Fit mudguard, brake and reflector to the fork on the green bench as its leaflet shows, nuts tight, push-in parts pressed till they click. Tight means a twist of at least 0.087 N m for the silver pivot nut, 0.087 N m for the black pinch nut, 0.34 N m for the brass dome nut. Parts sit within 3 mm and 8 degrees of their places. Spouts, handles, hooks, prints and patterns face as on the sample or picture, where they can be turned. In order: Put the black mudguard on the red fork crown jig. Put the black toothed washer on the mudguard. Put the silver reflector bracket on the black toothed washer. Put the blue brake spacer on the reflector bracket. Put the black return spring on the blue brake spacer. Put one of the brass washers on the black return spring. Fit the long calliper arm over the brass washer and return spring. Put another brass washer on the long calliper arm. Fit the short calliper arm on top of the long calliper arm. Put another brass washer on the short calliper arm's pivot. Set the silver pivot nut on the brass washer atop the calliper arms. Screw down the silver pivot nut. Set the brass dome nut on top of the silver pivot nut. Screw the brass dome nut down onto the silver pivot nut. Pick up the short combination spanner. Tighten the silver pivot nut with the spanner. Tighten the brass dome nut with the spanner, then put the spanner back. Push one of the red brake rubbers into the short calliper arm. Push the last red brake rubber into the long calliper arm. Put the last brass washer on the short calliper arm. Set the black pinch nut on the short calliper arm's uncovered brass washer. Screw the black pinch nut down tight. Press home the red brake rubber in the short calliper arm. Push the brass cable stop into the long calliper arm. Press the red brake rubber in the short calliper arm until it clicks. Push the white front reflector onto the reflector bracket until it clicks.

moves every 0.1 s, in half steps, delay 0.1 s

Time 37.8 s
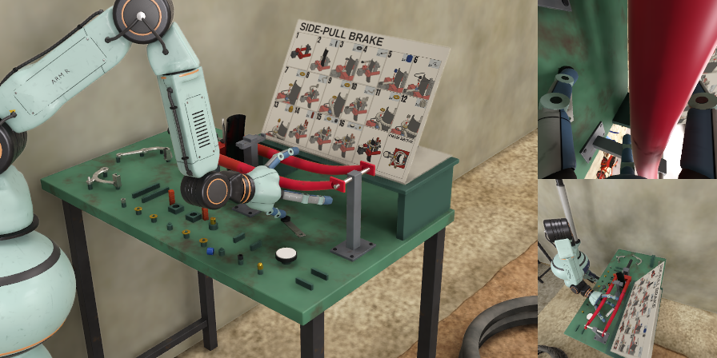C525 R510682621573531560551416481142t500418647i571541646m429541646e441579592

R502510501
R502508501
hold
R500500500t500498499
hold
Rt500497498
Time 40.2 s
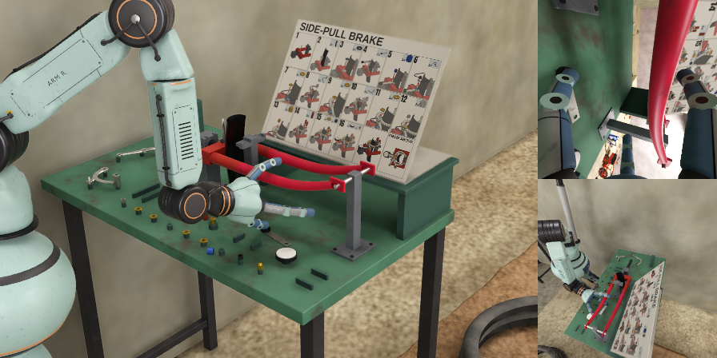C525 R500683610573531560551416481142t500419647i571541646m429541646e442578585

R464502470
R467502473
R480500484
R492496493t500494498
R496486494
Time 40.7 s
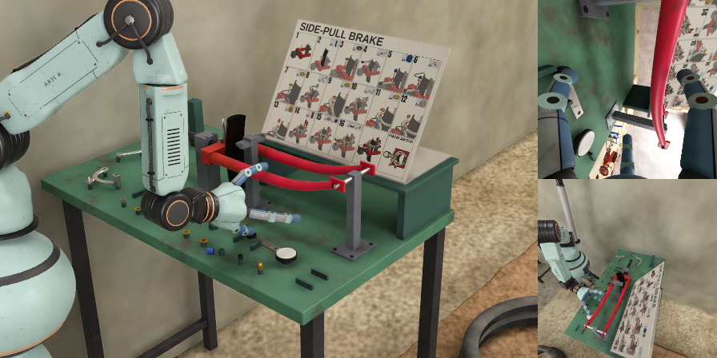C525 R493683604574531560552416481142t500418646i571541646m429541646e441577579

R494478494
R489474490t500502501
R488476487t500505502
R493484491
hold
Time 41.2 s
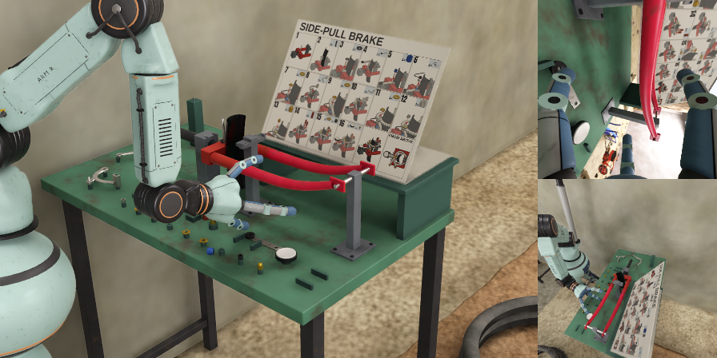C525 R490677601574532560551416481142t500416646i571541646m429541646e437572578

hold
R498502499496498501500t500506500i494497500m506496500
R494504498490494503500t500513500i489494500m511493500
R492506497485488507500i490494500m511494500
R491508497480484510500t500509500i490494500m511494500
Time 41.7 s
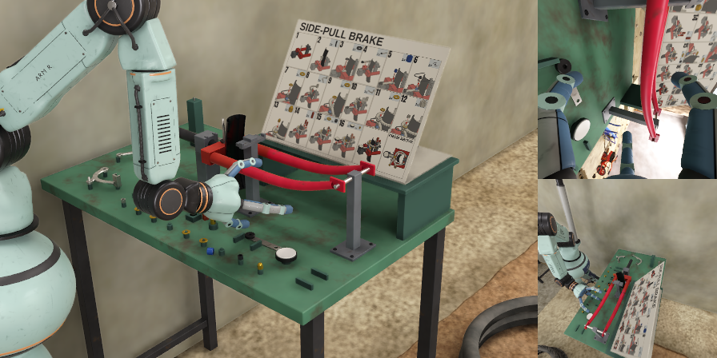C525 R489677601571536561553416487128t500427647i562536647m438536647e436571577

R488510498475482510500t500506500i490494500m511494500
R488512498471480511500t500505500i490494500m511494500
R489512500470480512500t500506500i490494500m511494500
R491512501470480512500t500507500i490494500m511494500
R492510504470480512500t500508500i490494500m511494499
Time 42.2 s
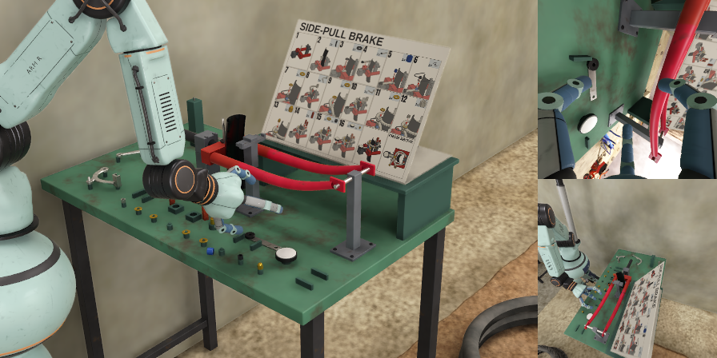C525 R486681600556557560561422517097t500438647i547527647m454527646e429564579

R492512505470480512500t500509500i490494497m510494495
R493512508470478512500t500509500i490494492m510494490
R495514509470480512500t500509500i489494488m511493488
R497514509470480512500t500510498i490494489m510494491
R497514509470480512500t500512493i490494494m509495496
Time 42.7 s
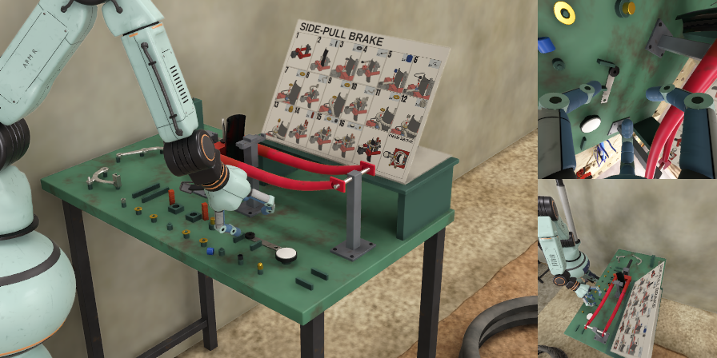C525 R484685602537578550562439549061t500452647i530517637m472516635e424559584

R497516509470480512500t500512489i491495497m508496498
R498518512470480512500t500512488i495497499
R499520515470478512500t500511493i496498500m503498500
R499520515471478511500t500508497i498499500
R500522513471480511500t500506499
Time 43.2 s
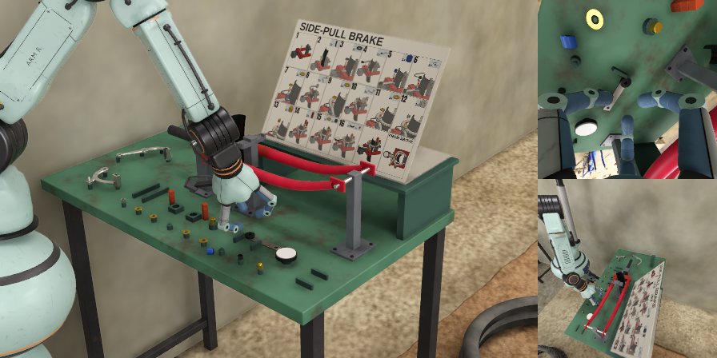C525 R483690604520593532555463575034t500471633i520512633m481511632e423559592

R499524515470480512500t500505500
R499526515472480513500t500493502i498499499m502499499
R500524513475484510500t500502500i499500500m500501500
R499520508480486508500m499500500
R500512506485490505500i501500500m499500500
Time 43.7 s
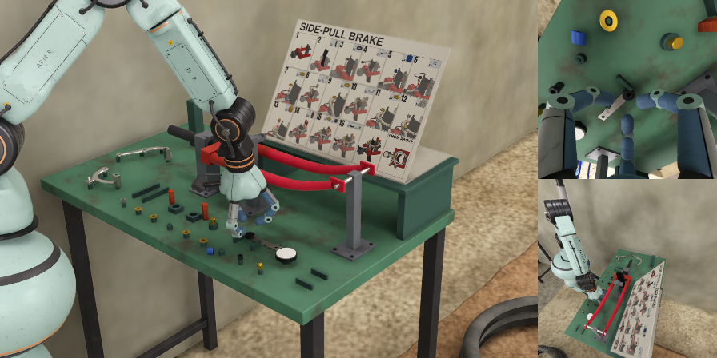C525 R482697607507599510544488589030t500474634i519511632m481511632e427564599

R499508504
hold
hold
hold
R504514501
R505526504
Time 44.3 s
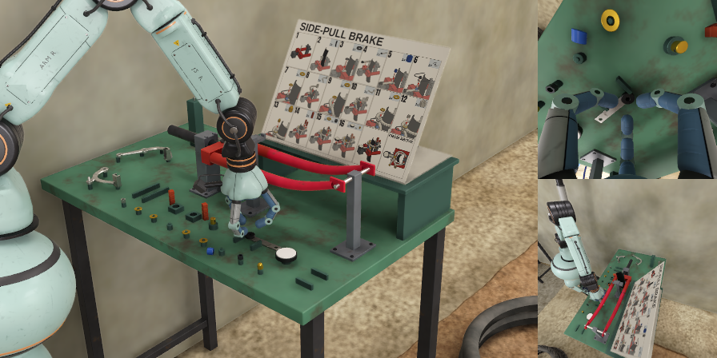C525 R482698608505600506541493591029t500477633i519511632m481511632e428566602

R504532506498498499500
R501528503
R500516500500500500500
hold
hold
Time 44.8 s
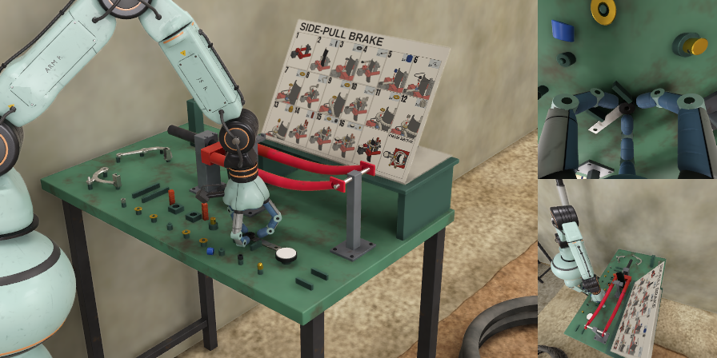C525 R483704609505600505540494591028t500478632i519511632m481511632e432570603

Rt500510500i491495500m509495500
Rt500501500i497499499m503499499
Rt500503498i493497496m507496496
Rt500504496i492495493m509494492
Rt500506497
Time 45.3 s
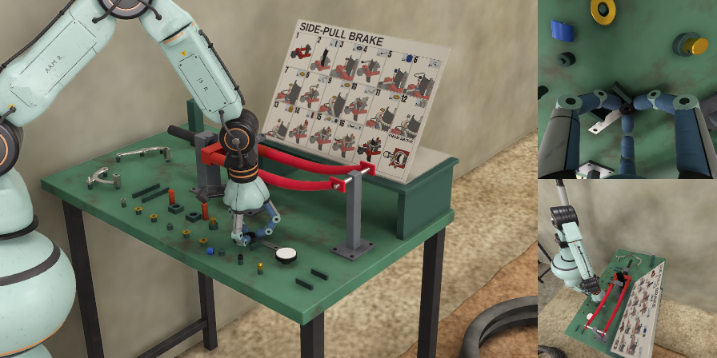C525 R483705609505600505540494591020t500482631i515509631m485510632e432570603

Rt500506497i493496496m508493494
Ri494496497m506492495
Rt500506497
hold
R500492500m506491495
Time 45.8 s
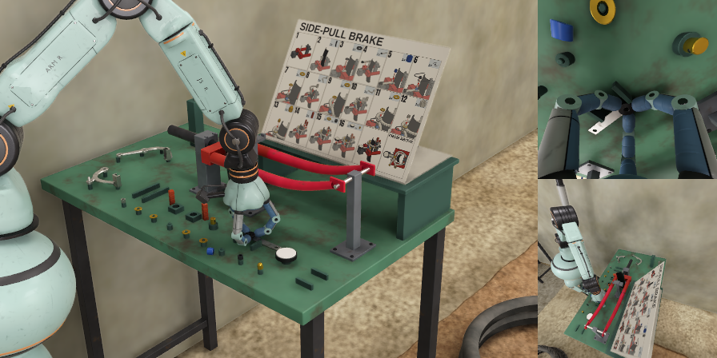C525 R483705609505600505540493591016t500483631i513508631m487510631e432570603

R499478497
R496468494
R492470493
R492478493m505490494
Rt500506497i497497498m504492495
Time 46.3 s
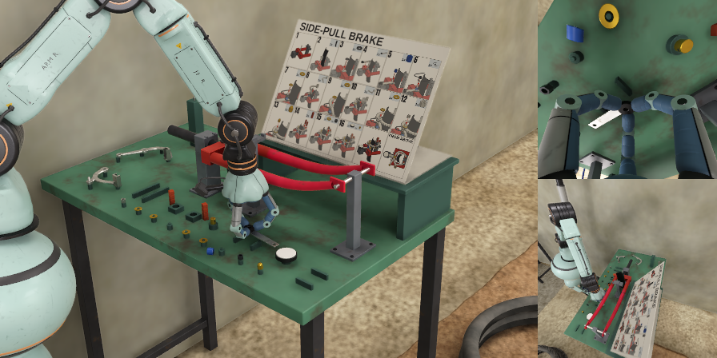C525 R482699608505600505540493591016t500482631i512507630m487509632e428567602

Rt500505497i499498500m503493496
Ri500498500
hold
R491490501
R475474504498500499500
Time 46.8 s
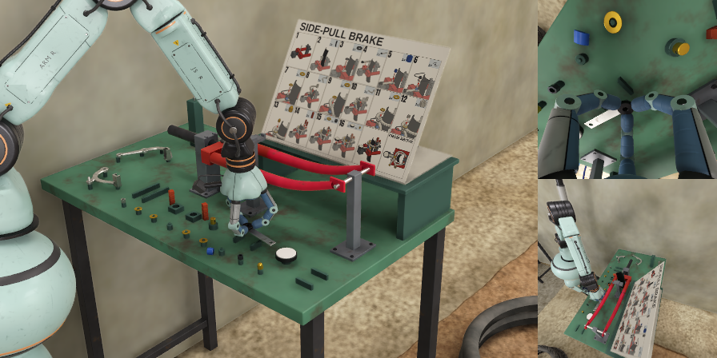C525 R482698607505600505540493591017t500482632i513508631m486508632e428566602

R457454512496498499500
R441436523494498498500
R432424535
R435422544496498499500t500507496i499497499m504493495
R442422555496498499500t500508495i498496498m505492494
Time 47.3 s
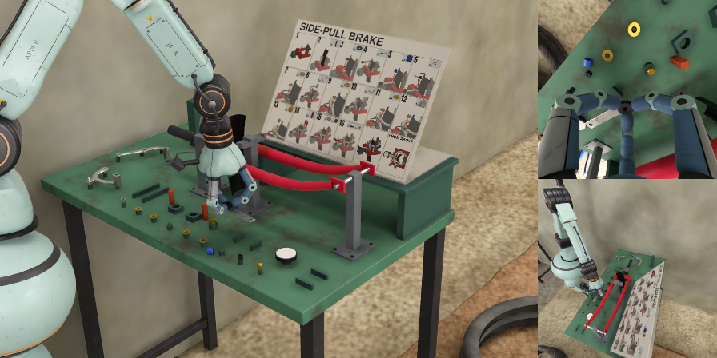C525 R470685612506600502539495592017t500482632i513508631m486508632e412554603

R448422566496498499500i497495497m506491493
R456424574m506491494
R465428579498500499500
R473432586496498499500i498496498
R480438591
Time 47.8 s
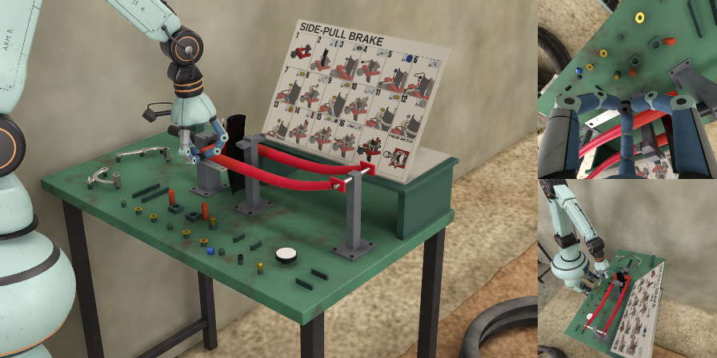C525 R456664629509600499538497592016t500482632i512507631m486508632e391545603

R486442597497498501500
R493450602498498499500
R500462604496498499500
R506474606496498499500
R510494589497498497500i499496499
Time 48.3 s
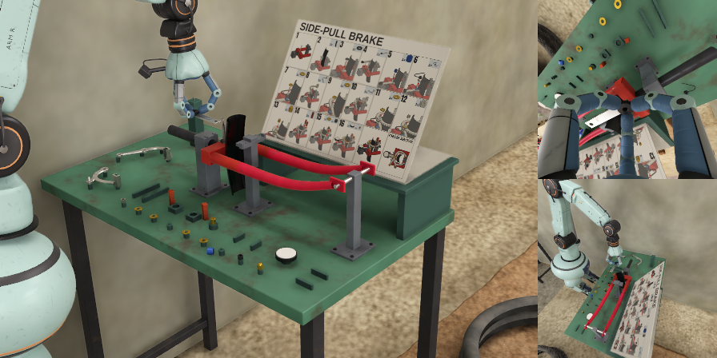C525 R453650655510599495536501593016t500482632i512507631m486508632e390546608

R509512563
R507518534499500497500
R504510512
R501502503t500506496i501498500m503494496
hold
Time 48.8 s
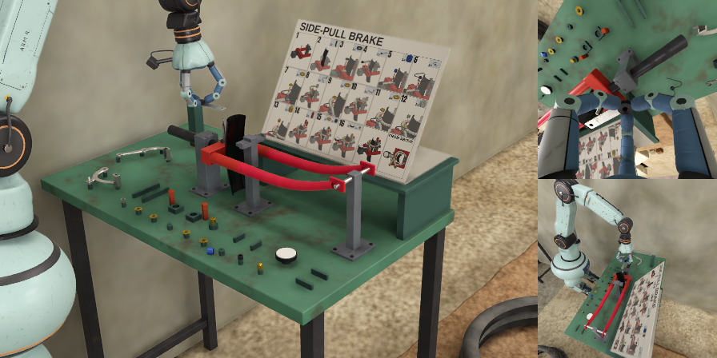C525 R455651670512599493536502593017t500482632i513507631m486508632e395551617

Rt500507495
R500502500502498501500
R500508500503498503500
R501510498505500504500
R501512498506500502500
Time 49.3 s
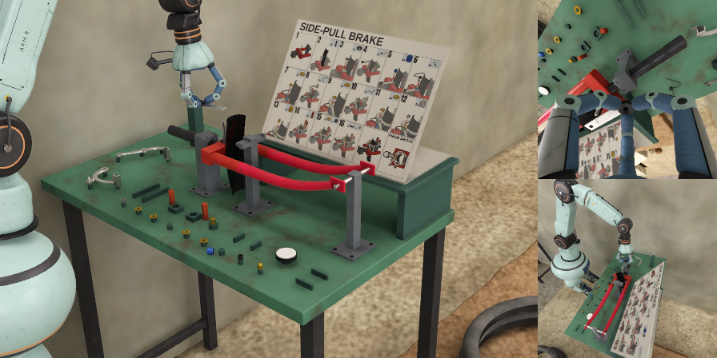C525 R455652670511599494535501594017t500482631i514507632m486508632e395551617

R500510500506498502500
R500510500
R500512500
R500512500
R500510500
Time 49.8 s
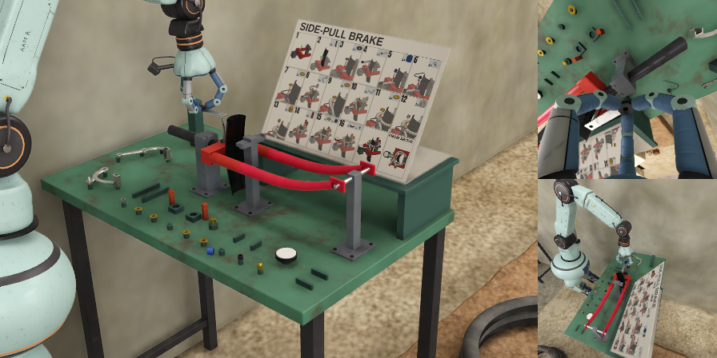C525 R455655670509600498535499594017t500482631i514507632m486508632e396552617

R500508500
hold
hold
R503498497
R506500496
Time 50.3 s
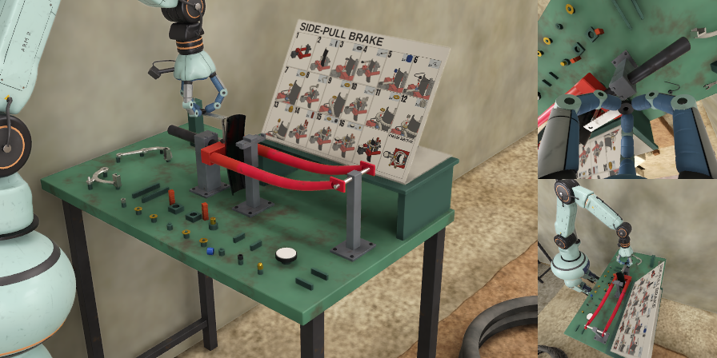C525 R455656670509600498535499594017t500482631i514507632m486508632e396552617

hold
Rt500508495i498496498m504493496
Ri497495497m505492495
Rt500509494i496495496m506491494
R501502498502500501500t500508495m506491495
R501514498505500504500i496495497
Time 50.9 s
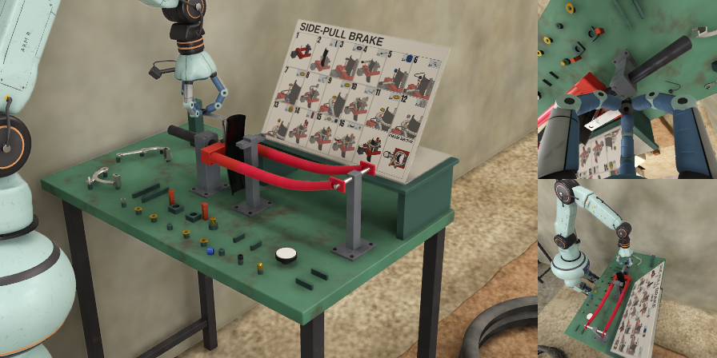C525 R455656670509600498535499594017t500482631i514507632m486508631e396552617

R498528499507500505500
R498542499505500504500
R498548499t500507496i498497499m504492496
R500542500t500506496i500498499m503494496
R500528500502500501500t500507496i498497499m504493496
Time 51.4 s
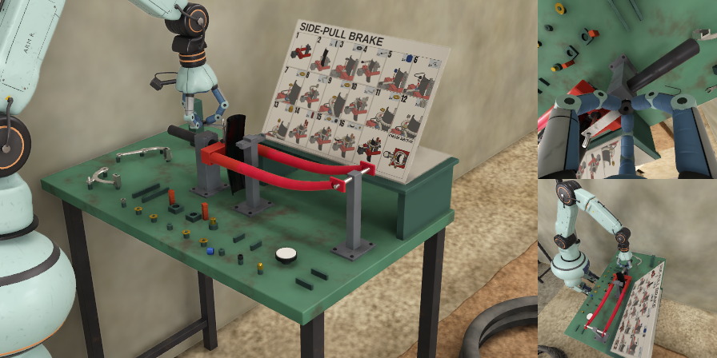C525 R455665670507600501535496594017t500482631i514507632m486508632e399554619

R500514500i499498499m503494497
R500504500
hold
hold
R501500498505500504500
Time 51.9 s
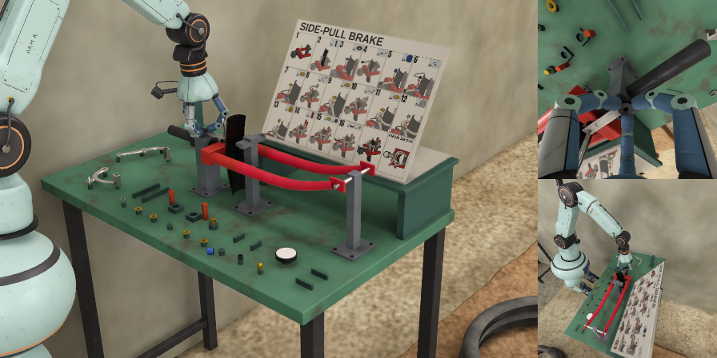C525 R455668670506600502535496594017t500482631i514507632m485508632e400555620

R501500498512500509500
R501500498514500509500
R503500499512500509500i498497499m504493496
Ri499498499
R500500500
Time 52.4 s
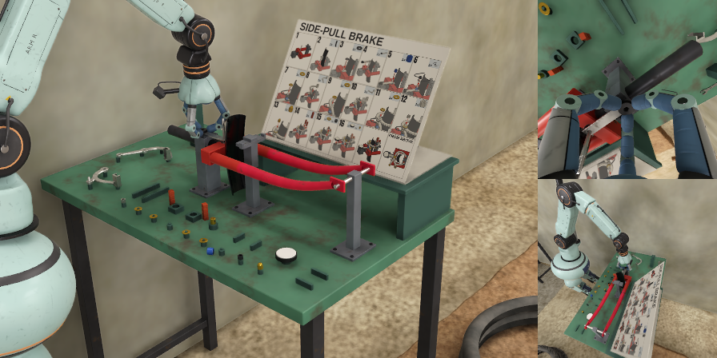C525 R455668670500599511535490593018t500482631i515507632m486509632e402555618

Rt500507495i497496497m505492495
Rt500506496i499497498m504493496
hold
Rt500503498i499499499m502497498
R500500500502500501500t500501500i499500500m501500500
Rt500498500i502501500m498501500
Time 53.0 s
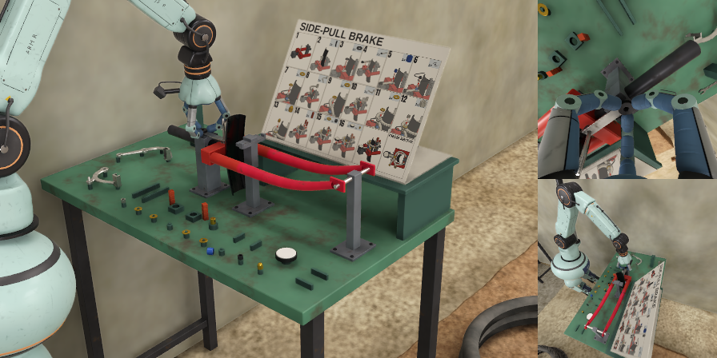C525 R455668670500599511536490593018t500482631i515507632m486509632e402555618

Rt500497500i503501500m497501500
hold
hold
R499488497t500499500
R498468495
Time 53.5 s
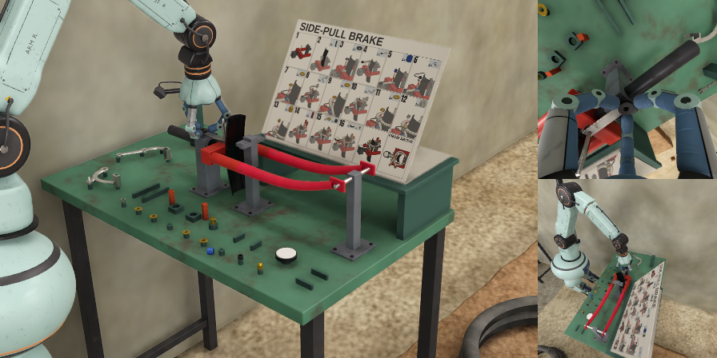C525 R455668670499599512536489593023t500480631i517508632m483510632e402555618

R493454491t500500501i501501500m499501500
R489452490t500500501i501502500
R491466490t500500501
R495484496
R500496500
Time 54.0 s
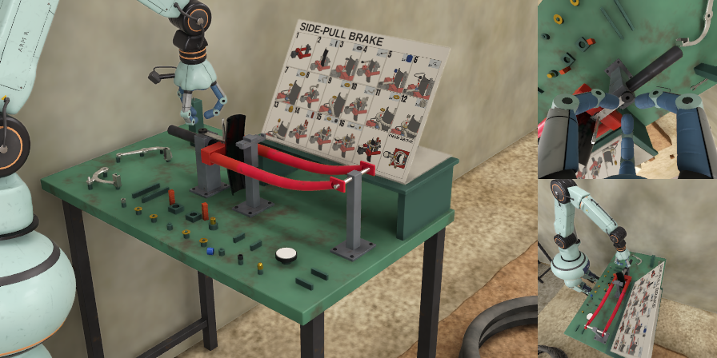C525 R453658668500599512535489593025t500479632i518510632m482510632e397551613

hold
hold
Rt500497503i502502503m498501503
Rt500485511i513508511m487508511
Rt500464516i532519516m468519516
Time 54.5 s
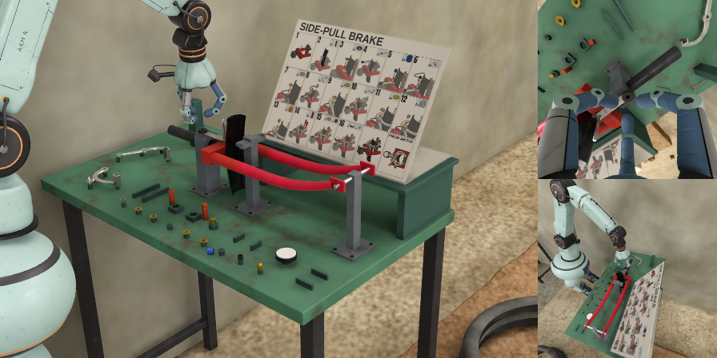C525 R453658668499599512536489593030t500477634i520511634m481511634e397550613

Rt500450511i544526511m455526511
Rt500461504i538522503m461522503
Rt500475498i523513498
hold
Rt500495498
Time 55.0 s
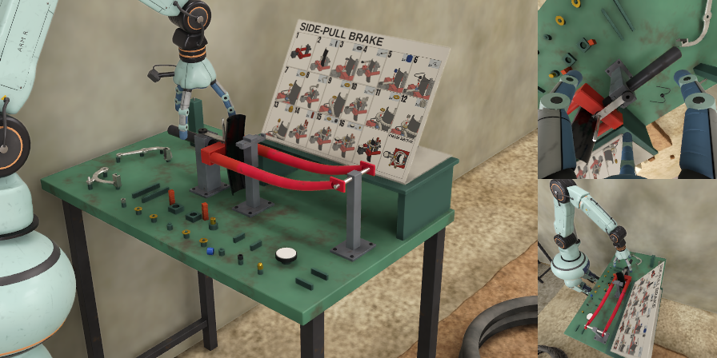C525 R453658668499599512536489593142t500421648i570540647m431540648e397550613

hold
R495498492498494499500t500512499i490494499m510494499
R483494477498486499500t500513500i489494500
R470492459497478501500t500511500i491495499m508495499
R462492441496470501500t500507499i491495499m509495499
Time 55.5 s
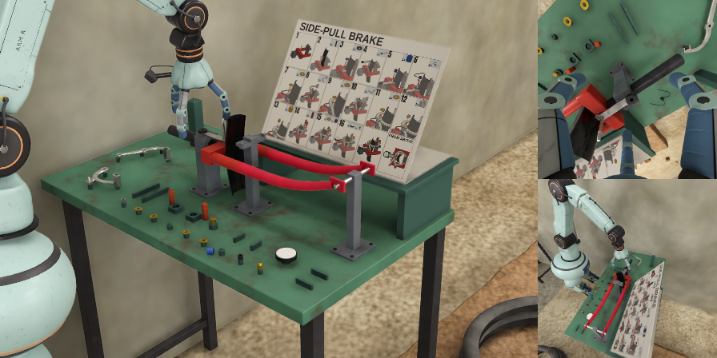C525 R450657664499599511529490595124t500430647i561535647m439535647e395549612

R463494431494466498500t500505500i491495500m510494500
R467496426494464498500t500505500i490494500m510494500
R473502422494464500500t500506500i490494500m511494500
R479510416494464500500t500507500i490494500m511494500
R490520409494464498500t500508500i490494500m511494500
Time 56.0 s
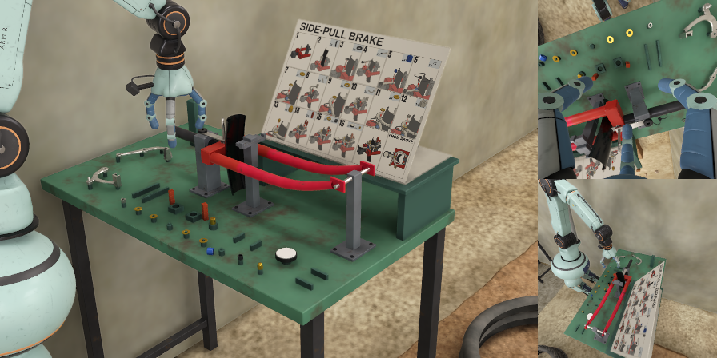C525 R442657645497600506497494600096t500440647i547527647m454527647e386544603

R501530404494466498500t500508500i490494500m510494500
R511540406494470498500t500508500i490494500m510494500
R520546409494474498500t500508500i489494500m510494500
R529554413497478497500t500511500i489494500m510494500
R537560416497482497500t500512500i489494500m511494500
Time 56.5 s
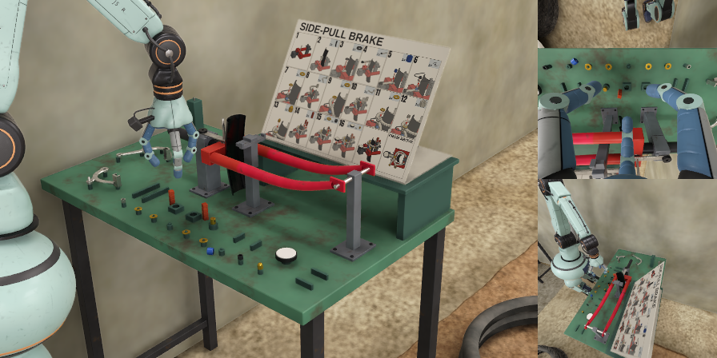C525 R444666620498600502469497595064t500453647i532518647m469518647e386543599

R541564421496486499500t500512500i489494500m511494500
R543566428496488499500t500512500i495497500m505497500
R544570431497490497500t500512500i495497500m504497500
R545570435499492497500t500512500
R539564446499492497500t500503499i493496498m507496498
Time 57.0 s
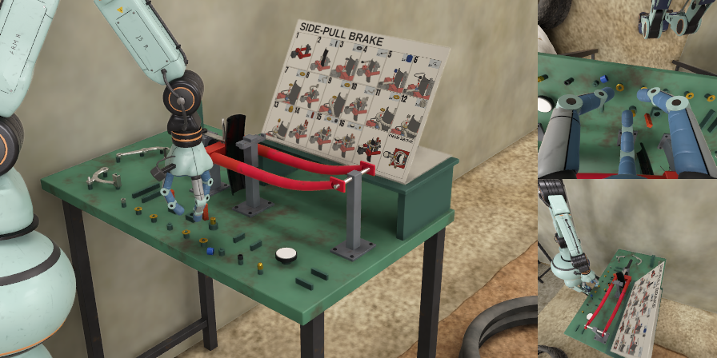C525 R455684600499600501458499591034t500472647i521512647m480511647e404549599

R526552463499494497500t500504500i499499500m501500500
R516532480499496497500t500504499i495497498m505497498
R506514494t500503500i502501500m498501500
hold
Ri503502501m497502501
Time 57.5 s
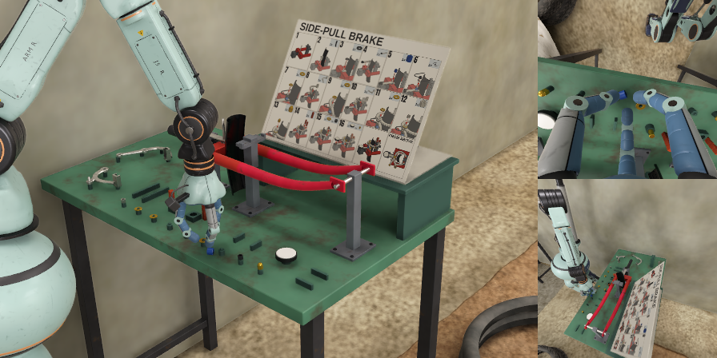C525 R460694593500600501454499589024t500479646i517510646m483509646e417556597

hold
R500506500498508499500
R502520501498522499500
R501530503500524500500
R501534503
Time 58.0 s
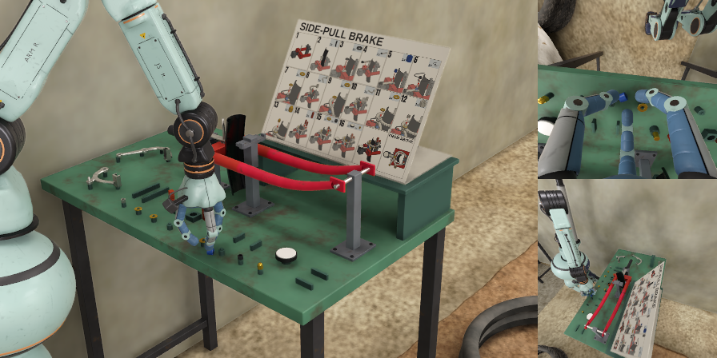C525 R460696593500600500463500593027t500478646i519511646m481511646e418557597

R500528500500504500500
hold
R500502500
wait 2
Rt500504500i496498500m504498500
hold
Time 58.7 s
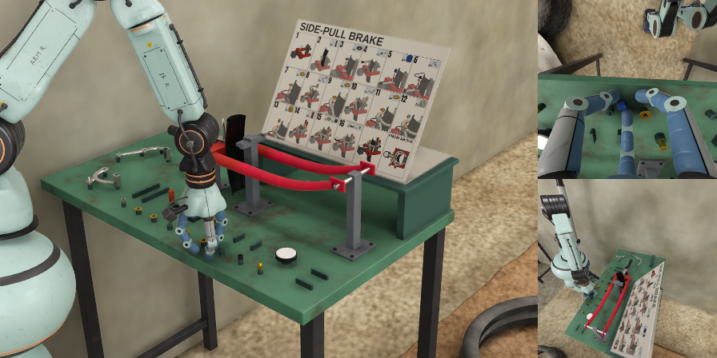C525 R460701593500600500466500594027t500478646i519511646m481511646e423560598

Rt500504500i496498500m504498500
Rt500504500i496498500m504498500
Rt500504500i496498500m504498500
Rt500504500i496497500m504498500
Rt500499500i496497500m499500500
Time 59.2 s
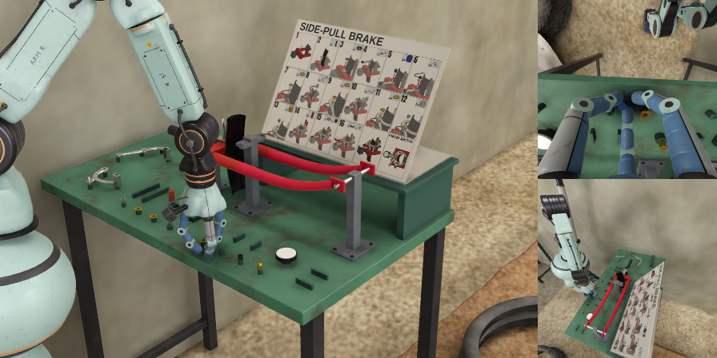C525 R460701593500600500466500594016t500484647i513508647m486508647e423560598

Ri496497500m499500500
Ri496498500
Ri496498500
Ri496498500
Rm500499500
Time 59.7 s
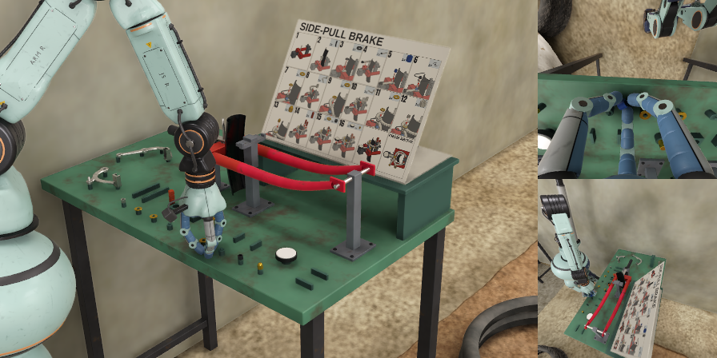C525 R460701593500600500466500594012t500483647i507504647m486508647e423560598

Rt500505498i495497497m506496497
Rt500509496i491495493m511493494
Rt500512495i489493492m514492493
Rt500509496i493496495m510493494
Rt500506497i496498498m507494496
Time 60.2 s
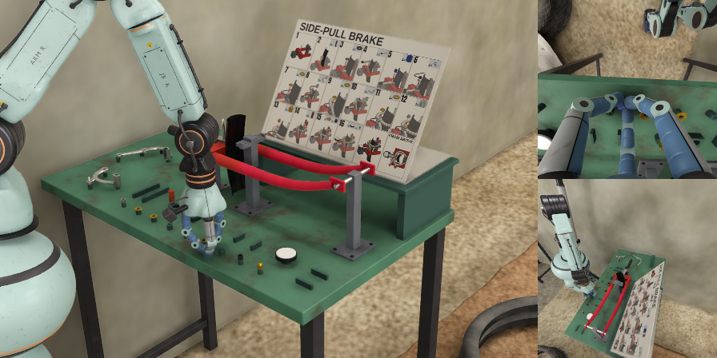C525 R460701593500600500466500594004t500486646i502501644m489508646e423560598

Rm507493496
hold
Ri495498497
hold
R499492502
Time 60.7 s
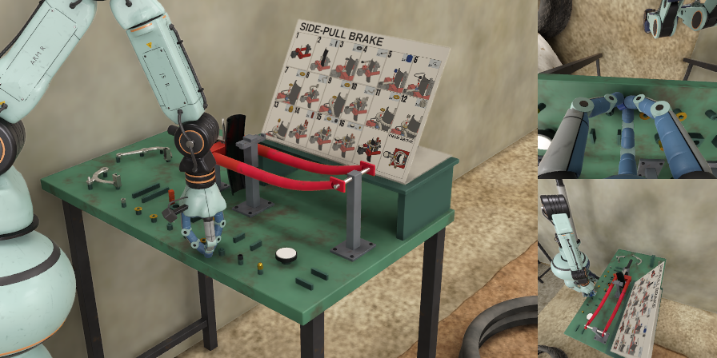C525 R460701593500600500466500594005t500485646i503502644m489508646e423560598

R501476504
R503466510
R503466516
R503476514m507492495
R502488507
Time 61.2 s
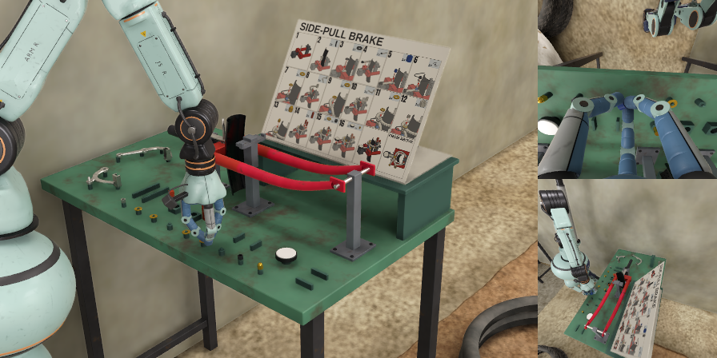C525 R461694596500600500466500594005t500485646i503502644m488508646e418557598

hold
hold
hold
R494494511505510510500
R484486522508520520500t500507497i496499498m507492495
R470480536511524523500
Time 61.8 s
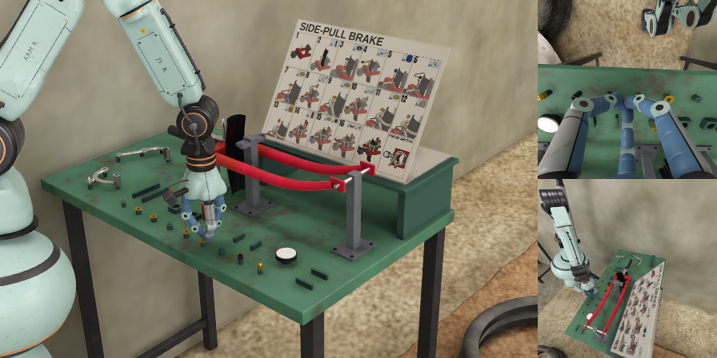C525 R460693597497600501469498595005t500485646i503502644m488507646e417556598

R456478550513524524500
R445476565515526524500
R439478576514526526500t500509496i494497497m510491494
R438480582516524525500t500510496i493496496m511490493
R437484586517524523500t500510495i493496495
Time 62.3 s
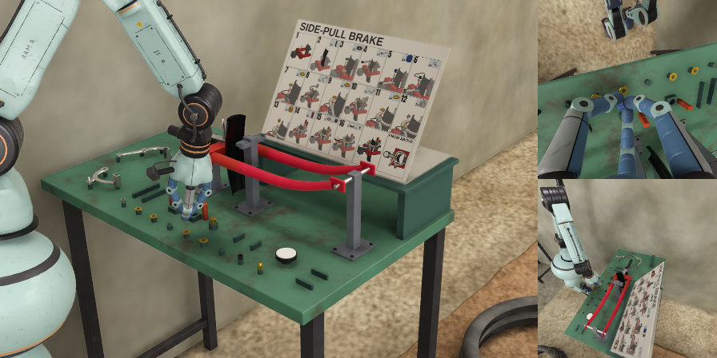C525 R447687612477596515494484598005t500485646i503502644m488507646e414555600

R438490590517524523500m512489492
R440494595517524523500
R446498597518524521500i494497496
R449504601520524522500
R454510603520526520500
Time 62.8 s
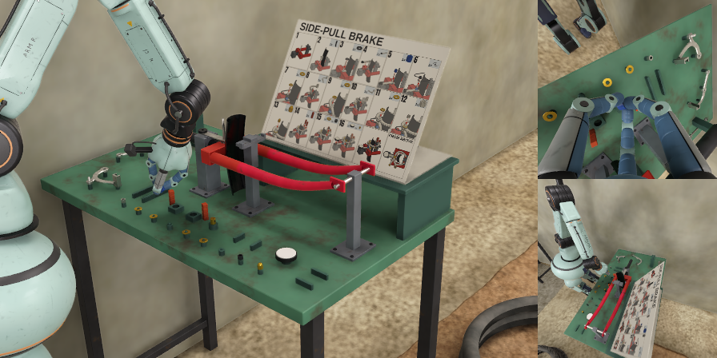C525 R431684637464587534520471594004t500486646i502501644m488507646e411555606

R460516605520526520500
R464520604520524520500
R469524604521524518500
R474530601524526517500
R477534598524526517500
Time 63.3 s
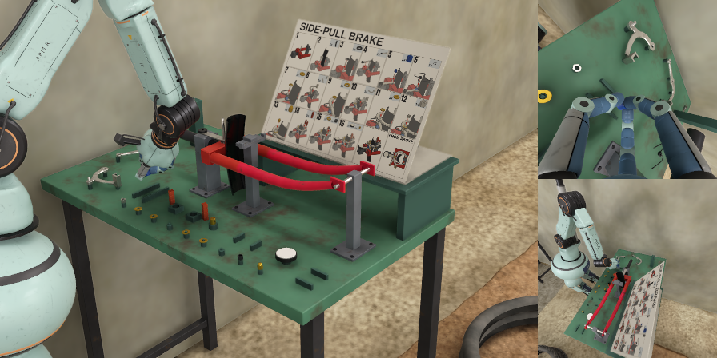C525 R420688665459572557546462580004t500486646i502501644m488507646e415562617

R484534590524526517500
R488534581524526517500
R491530560524526515500
R495524538521524512500t500510495i495497497m512488492
R498514516512516507500
